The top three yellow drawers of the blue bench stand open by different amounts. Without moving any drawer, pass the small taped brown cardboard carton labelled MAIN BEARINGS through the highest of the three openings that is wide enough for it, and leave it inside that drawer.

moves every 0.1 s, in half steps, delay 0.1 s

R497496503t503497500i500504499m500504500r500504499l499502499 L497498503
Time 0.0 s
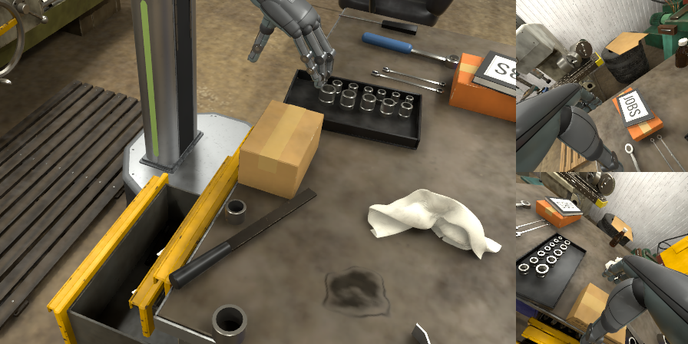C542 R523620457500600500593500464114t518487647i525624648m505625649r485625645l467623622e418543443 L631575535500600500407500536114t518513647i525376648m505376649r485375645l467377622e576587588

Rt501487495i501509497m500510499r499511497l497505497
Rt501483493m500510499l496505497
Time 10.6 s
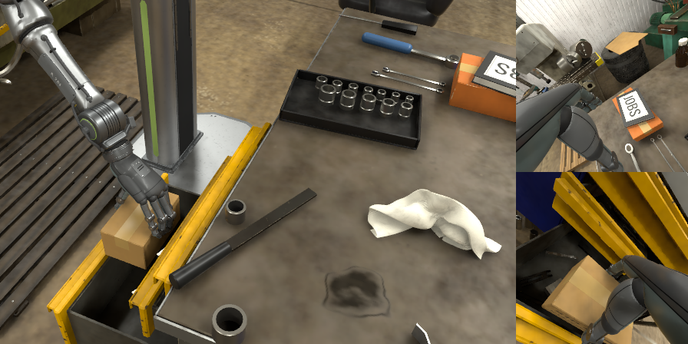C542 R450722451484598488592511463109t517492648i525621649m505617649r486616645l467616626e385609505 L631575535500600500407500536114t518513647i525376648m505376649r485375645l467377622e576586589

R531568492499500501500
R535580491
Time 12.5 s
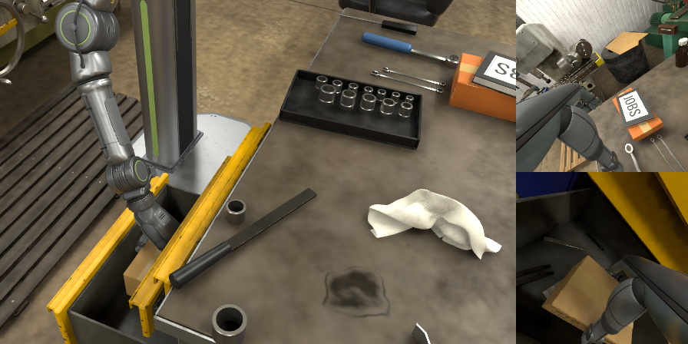C542 R459757448483598487592511462110t517492648i525622649m505618650r485618645l467616626e418633505 L631575535500600500407500536114t518513647i525376648m505376649r485375645l467377622e576587589

Rt507474489i503515493m500515497r500511497l497511493
R499504501t501491496i501509495m500502500r500505500
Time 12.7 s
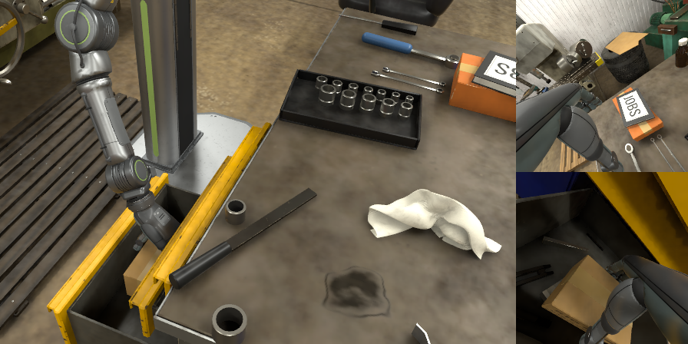C542 R459756447483598487592511462114t520480644i527634644m505630648r486626644l465625621e418633504 L631575535500600500407500536114t518513647i525376648m505376649r485375645l467377622e576586589

Rt496504502i500503499m500496502r499500501
Rt495509505i499498501m500493502r499497501l498505497
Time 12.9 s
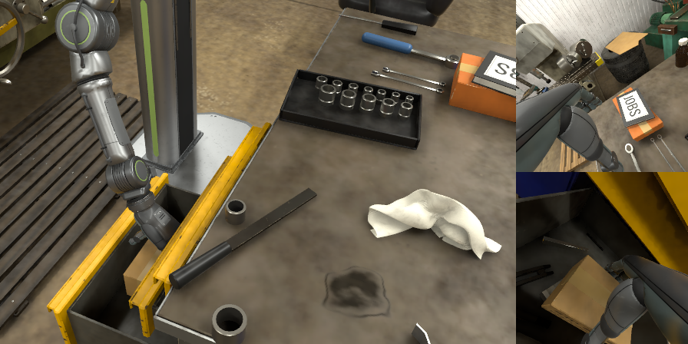C542 R459757447483598487592511463114t524468639i528641641m505636647r486632642l464627620e418633504 L631575535500600500407500536114t518513647i525376648m505376649r485375645l467377622e576586589

Rt497508503
Rt499504501l498504497
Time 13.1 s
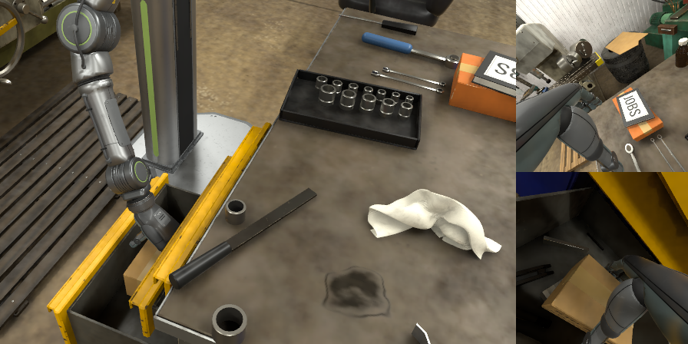C542 R459757447483598487592511463114t519475642i527640642m505631649r485630643l464629619e419633504 L631575535500600500407500536114t518513647i525376648m505376649r485375645l467377622e576586588

hold
Rt500501501l500501499
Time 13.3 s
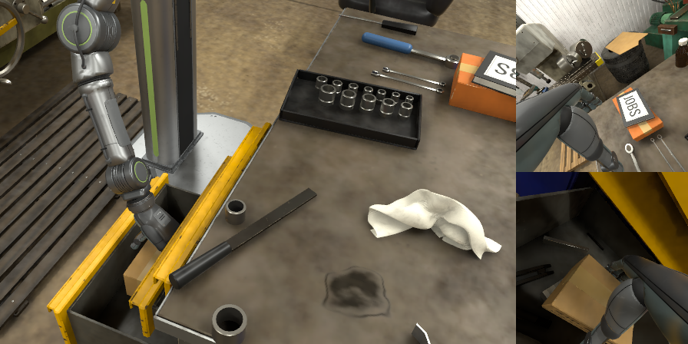C542 R459757447483598487592511462114t518478643i527639642m505629649r485629643l462632616e419633504 L631575535500600500407500536114t518513647i525376648m505376649r485375645l467377622e576586588

Rt500502501
Rt500501501
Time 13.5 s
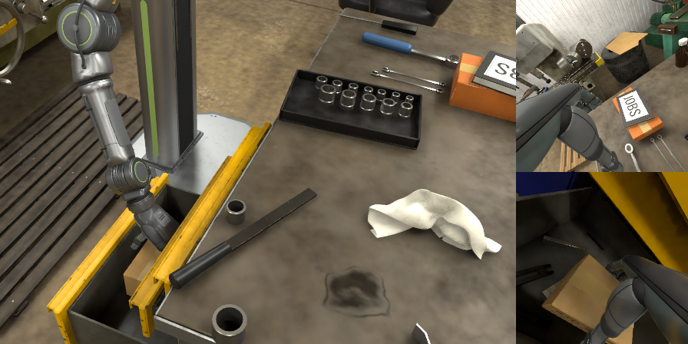C542 R459757447483598487592511462114t518478644i527639642m505629649r485629643l462633616e419633504 L631575535500600500407500536114t518513647i525376648m505376649r485375645l467377622e576586588

Rt500499500
Rt500499500
R499494501
R499480501
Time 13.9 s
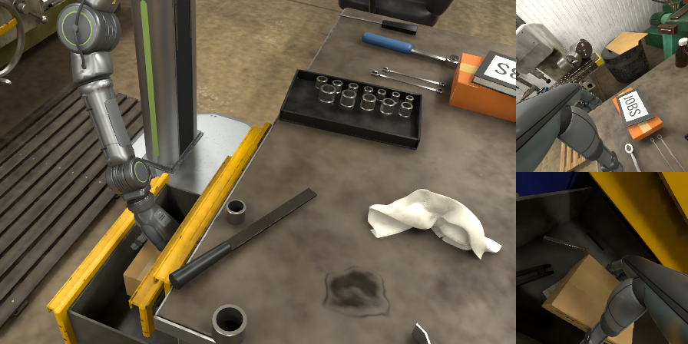C542 R459757447483598487592511462114t518478644i527639642m505629649r485629643l462633616e419633504 L631575535500600500407500536114t518513647i525376648m505376649r485375645l467377622e576586588

R496464502
R495448503
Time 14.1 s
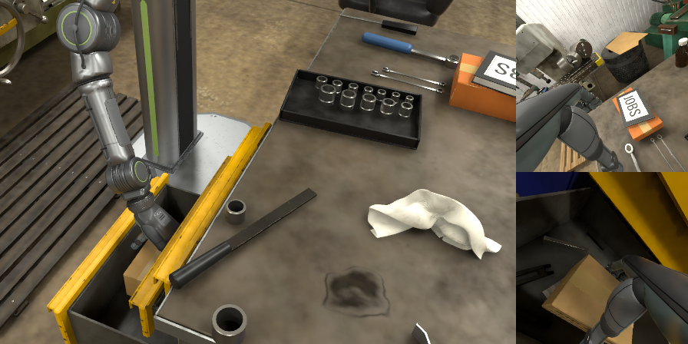C542 R459757447483598487592511462114t518479644i527639642m505629649r485629643l462633616e418633504 L631575535500600500407500536114t518513647i525376648m505376649r485375645l467377622e576586588

R493434505
R492422506
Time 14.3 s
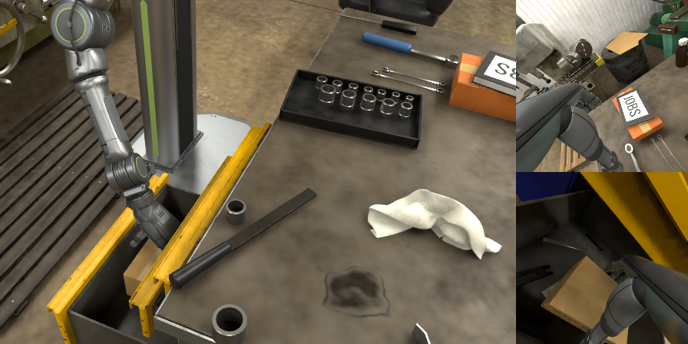C542 R459754447482598487592512463114t518479644i527639642m505629649r485629643l462633615e414631505 L631575535500600500407500536114t518513647i525376648m505376649r485375645l467377622e576586588

R482410508
R471402512
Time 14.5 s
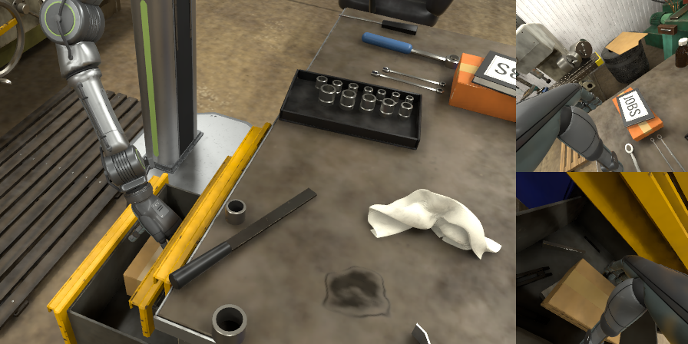C542 R458748448483598487592511463114t518479644i527639642m505629649r485629643l462633615e409628506 L631575535500600500407500536114t518513647i525376648m505376649r485375645l467377622e576586588

R460394518
R452388521
